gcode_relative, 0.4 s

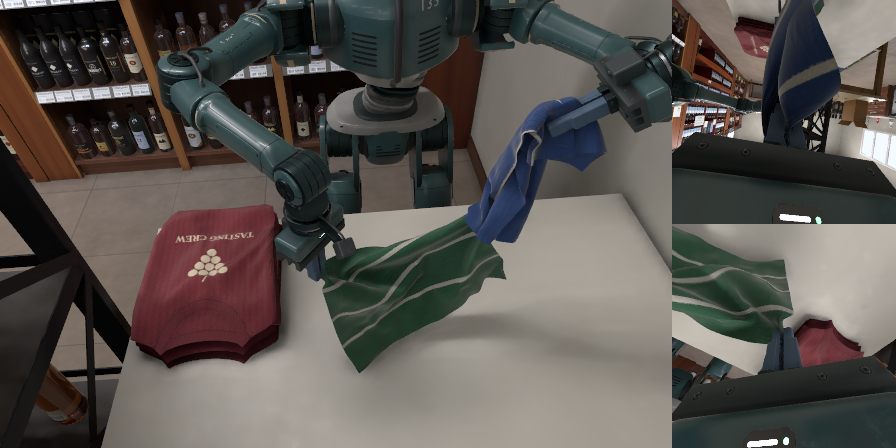R 554 -182 1019, 0 0 -100, 77 -64 0, 3. L 514 167 1255, 0 -86 -50, 100 -2 4, 3. Base. Camera 1060 -131 1678, -68 -2 -73, 4 100 -6

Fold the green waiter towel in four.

T1 G91 G1 X0.0 Y0.2 Z1.7 A0.0 B0.0 C0.0 S0.0
T2 G91 G1 X0.0 Y0.3 Z1.8 A0.0 B0.0 C0.0 S0.4
